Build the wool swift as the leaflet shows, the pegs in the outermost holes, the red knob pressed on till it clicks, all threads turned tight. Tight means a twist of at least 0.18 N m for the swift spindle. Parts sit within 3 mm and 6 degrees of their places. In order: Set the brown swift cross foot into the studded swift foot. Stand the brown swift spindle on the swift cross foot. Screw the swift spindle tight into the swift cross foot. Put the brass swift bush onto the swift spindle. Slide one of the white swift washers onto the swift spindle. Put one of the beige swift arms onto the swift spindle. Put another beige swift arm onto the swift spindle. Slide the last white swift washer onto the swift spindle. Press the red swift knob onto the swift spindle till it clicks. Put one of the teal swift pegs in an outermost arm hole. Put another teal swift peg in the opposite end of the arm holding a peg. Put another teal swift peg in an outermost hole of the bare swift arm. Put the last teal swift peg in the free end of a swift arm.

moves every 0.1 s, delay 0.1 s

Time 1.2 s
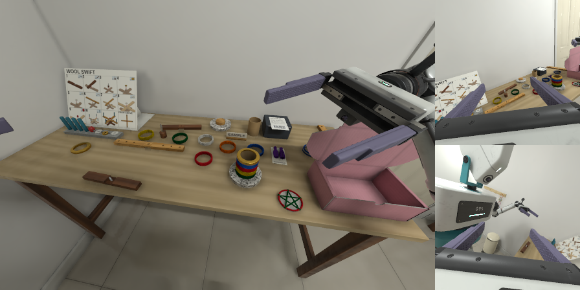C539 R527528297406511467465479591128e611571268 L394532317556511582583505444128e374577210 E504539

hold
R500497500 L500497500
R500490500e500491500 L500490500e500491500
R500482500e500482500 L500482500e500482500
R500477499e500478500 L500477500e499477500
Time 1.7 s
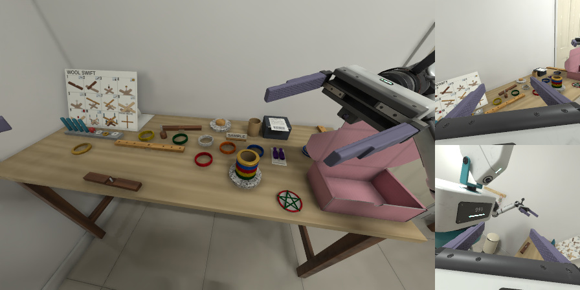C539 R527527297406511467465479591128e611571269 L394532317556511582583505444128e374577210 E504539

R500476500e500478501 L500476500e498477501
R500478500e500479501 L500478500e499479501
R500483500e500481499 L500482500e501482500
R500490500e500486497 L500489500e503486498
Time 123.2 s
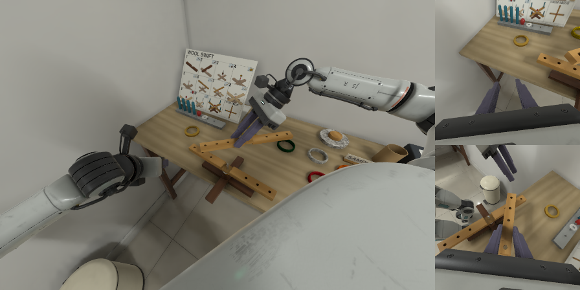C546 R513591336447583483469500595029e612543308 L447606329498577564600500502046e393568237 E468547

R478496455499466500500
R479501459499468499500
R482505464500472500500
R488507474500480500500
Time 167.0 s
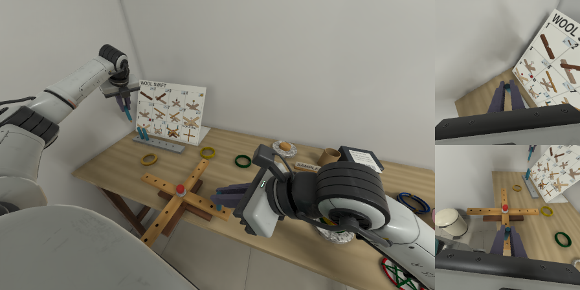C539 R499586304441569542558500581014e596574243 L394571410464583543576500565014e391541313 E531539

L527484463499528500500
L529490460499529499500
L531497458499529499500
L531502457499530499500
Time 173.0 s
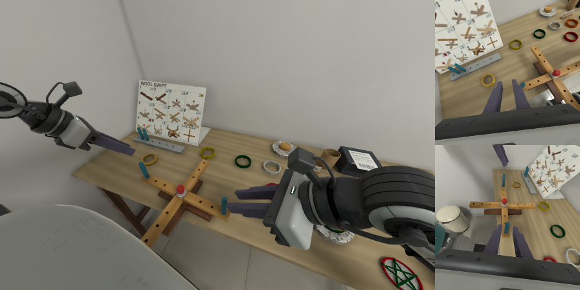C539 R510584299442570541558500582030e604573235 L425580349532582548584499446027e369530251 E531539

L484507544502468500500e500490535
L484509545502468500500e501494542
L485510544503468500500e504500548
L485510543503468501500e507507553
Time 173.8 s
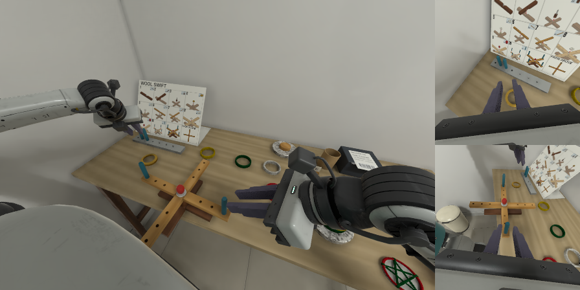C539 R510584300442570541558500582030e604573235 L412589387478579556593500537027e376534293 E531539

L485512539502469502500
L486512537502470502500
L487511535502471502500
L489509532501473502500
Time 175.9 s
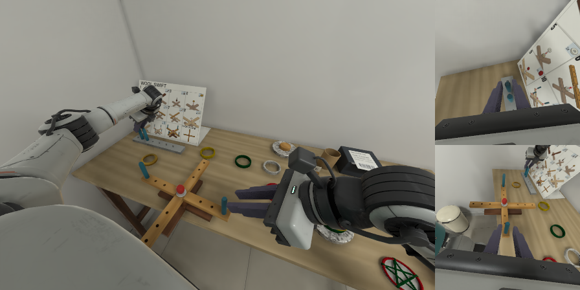C539 R510584300442570541558500582030e604573235 L395606415442577527543500590027e410552326 E531539

hold
L500501501
L500500500
L500500500500500500473
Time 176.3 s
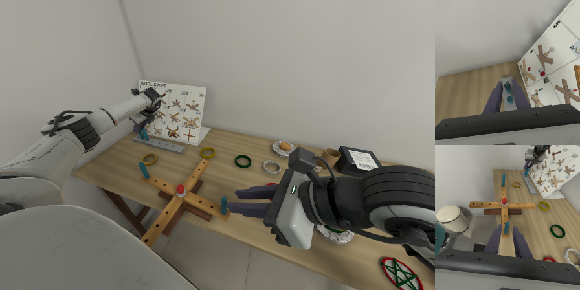C539 R510584300442570541558500582030e604573235 L395607416442577527543500590027e411552326 E531539

hold
L500500500
hold
hold
hold
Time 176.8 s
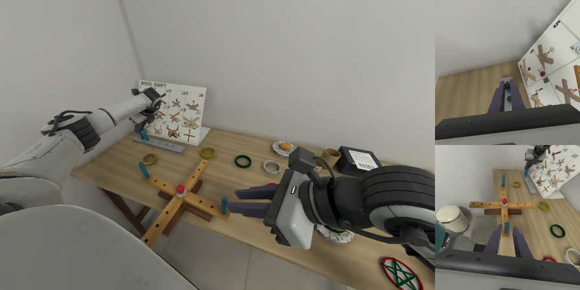C539 R510584300442570541558500582030e604573235 L395607416442577527543500590014e411552326 E531539

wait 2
R512502506500505500497 L500496500
R526504513500511500500 L500490500
R538505518499516499500 L500483500
R547507522499520499500 L500477500
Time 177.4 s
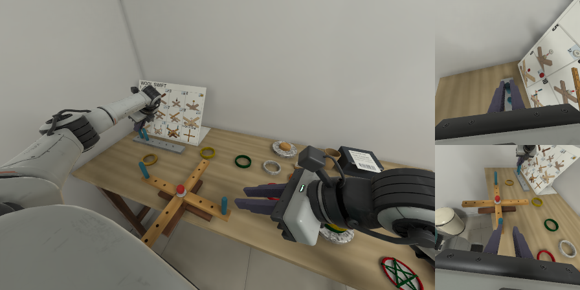C539 R520585304448570549569500572027e607573231 L394603416442577527543500590014e410550326 E531539

R551508524499522499500 L501468499
R553507525499522498500 L502460497500502500500
R553507524498522498500 L505454494500504500500
R552507523498522499500 L508452489500507500500
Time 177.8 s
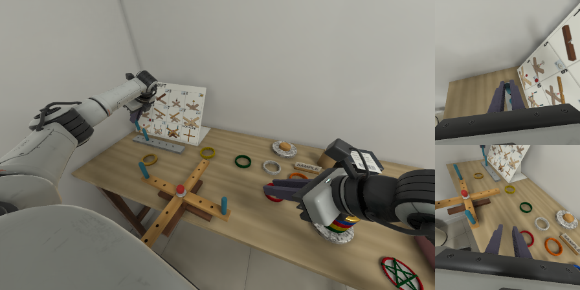C539 R543588315468572561589501546027e611572224 L396586415443577529546500589014e408545325 E531539

R553508523499523499500 L514456481500512501500
R552507523499523499500 L519463473500516500500
R552507522498522499500 L525476467499520500500
R552507522498522499500 L529488462499524500500
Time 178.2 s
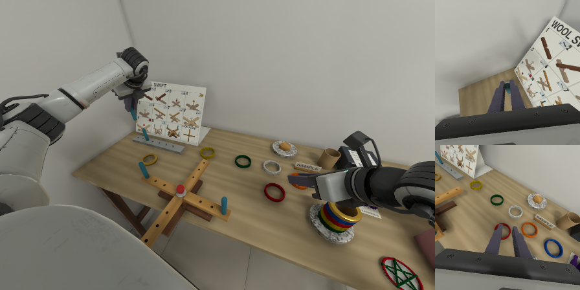C539 R566592325490574566599501514027e612572223 L404570404451576543565499576014e395541317 E531539

R552507522499522499500 L531500459499525500500
R551506521499522499500 L532509458499525499500
R548506519499521500500 L532516459498525499500
R543506517499518500500 L532520460498524499500
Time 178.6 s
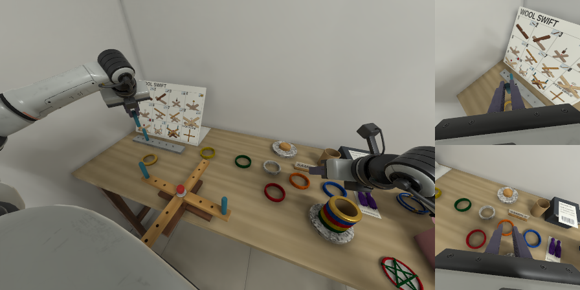C539 R589595334512576564598501481027e610571227 L417572386470576558589500546014e380537300 E531539

R532504513499513500500 L530521462499522499500e481493466
R520503508499509499500 L526520467499520499500e485497469
R510502504500505499500 L519515476499515499500e490498477
R504500502 L511511485499509499500e495495485
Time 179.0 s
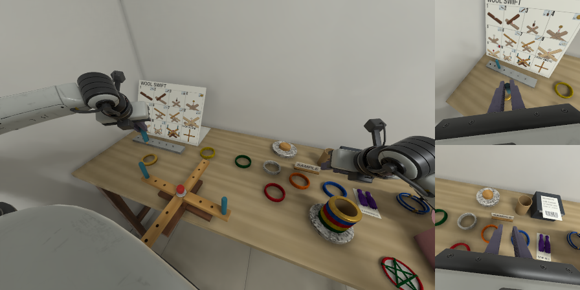C539 R599596338522577560594500467027e609570230 L428579372487576564598500519014e374535287 E531539

L506506492499505499500e498497492
R500500500 L503503497
R500500500500500500500 L501501499
R500500500
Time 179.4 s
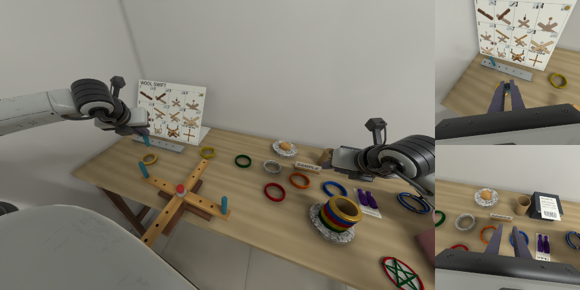C539 R599596338522577560594500466027e609569230 L429581369491577564599500514014e373533285 E531539

hold
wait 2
B500500502
B500500508
B501500516
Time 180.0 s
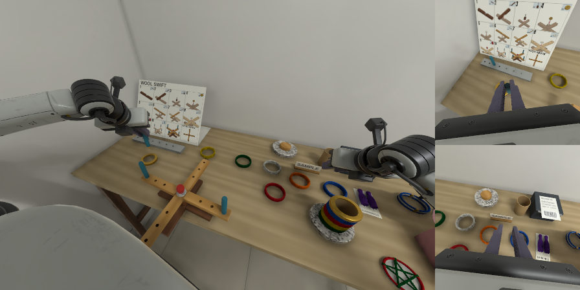C539 R599596338522577560594500466027e609569231 L429581369491577564599500515014e372533284 E531539

B501500524
R500500501 L499500500 B501500532
R499500501 B501500540
B502500548
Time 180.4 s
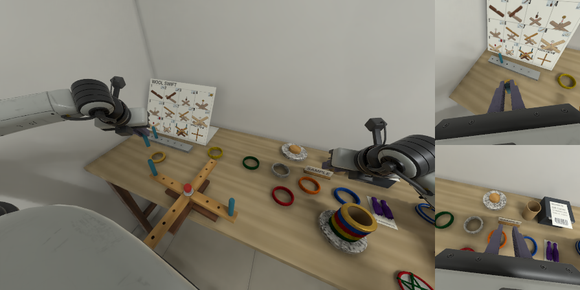C539 R599596338522577560594500466027e608569233 L429581369491577564599500515014e372533283 E531539

B502500554
L500500500 B503500560
B503500565
R499500501 L499500500 B503500570
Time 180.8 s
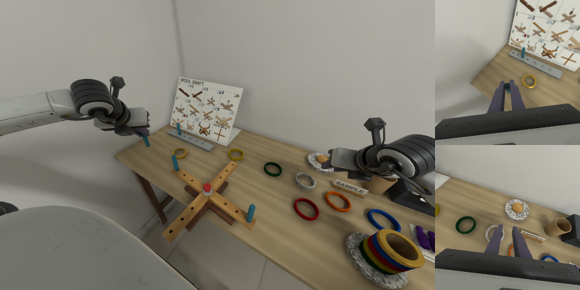C539 R599596338522577560594500466027e608569234 L429581369491577564599500515014e371533282 E531539

B502501574
B503501577
B503500579
L500500500 B503500581
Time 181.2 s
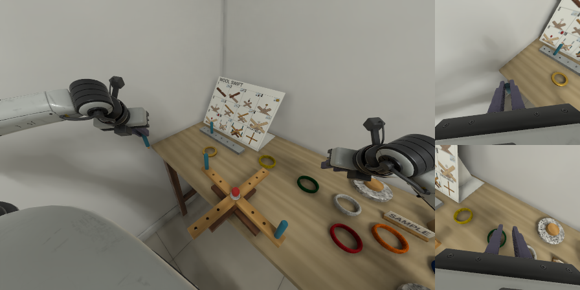C539 R599596338522577560594500466027e608569235 L429581369491577564599499515014e371533281 E531539

B503500582
B503500581
B503500580
B503500578
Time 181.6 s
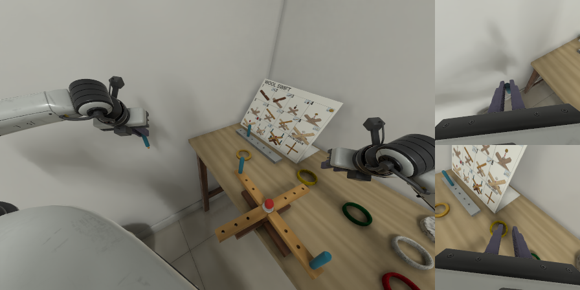C539 R599596338522577560594500466027e608569235 L429581369491577564599499515014e371533280 E531539

B503500575
B503500571
L500500500500500501500 B502501566
L501500500 B502501561
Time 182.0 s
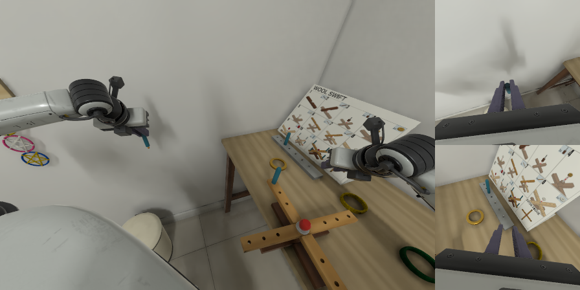C539 R599596338522577560594500466027e608569234 L429581369491576564599500515014e371533281 E531539

B502500556
R501500499 B502500549
B502500542
L500500500 B501500534
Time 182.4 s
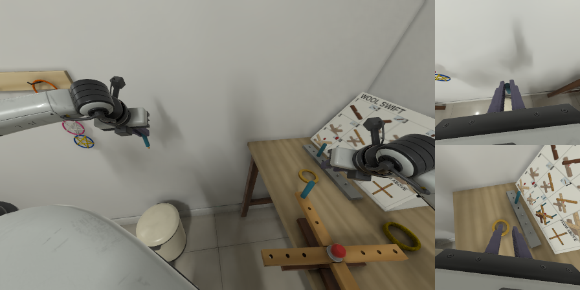C539 R599596338522577560594500466027e608569233 L429580369491576564599500514014e372533283 E531539

B501500526
B501500518
R501500500 L501500501 B501500510
R501500499
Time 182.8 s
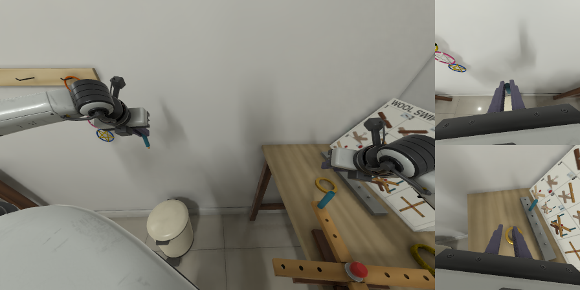C539 R599596338522577560594500466027e609569231 L429581369491576564599500514014e373533285 E532539

L501500500
hold
hold
hold
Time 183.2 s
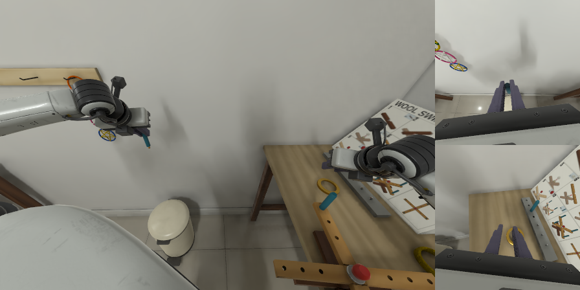C539 R599596338522577560594500466027e609569231 L429581369490576564599500515014e373533285 E531539

E494501
E474503
E444506
E410509
E382512
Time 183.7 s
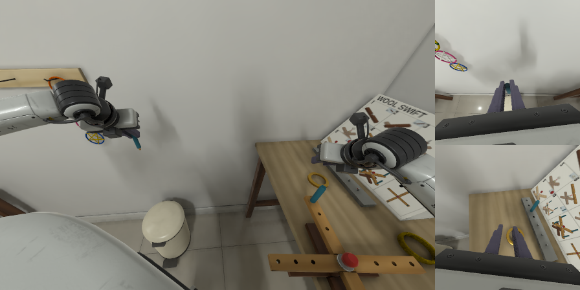C539 R583595351513577563598500480027e608569246 L410580358482576562596500528014e367533267 E523540

E363513
E357514
E365513
E384511
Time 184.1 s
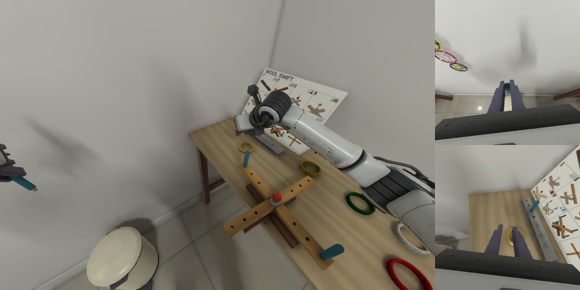C543 R503594378476577560593500537027e581568304 L355579289451576541564500576014e368532188 E490543

E415508
E450505
hold
hold
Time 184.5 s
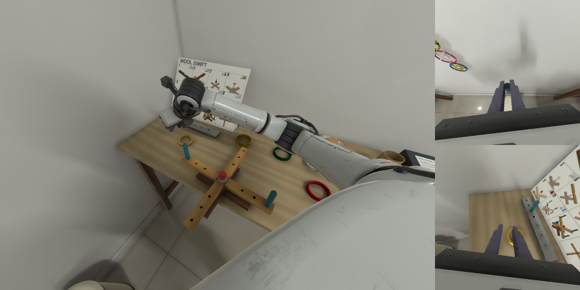C545 R451594370457577548574500567027e550567328 L343578235439576521533500594014e391531145 E469545

hold
hold
hold
hold
R500500511501501501500
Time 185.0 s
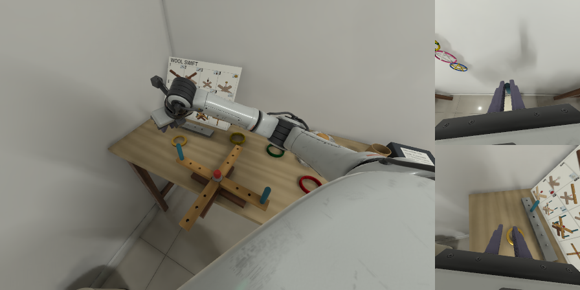C545 R448593369456577547573500569027e548567329 L343578232439576520532500595014e393531144 E468545

R500501524
R501501536502502502500
R500501544503503502500
R500502549503504502500
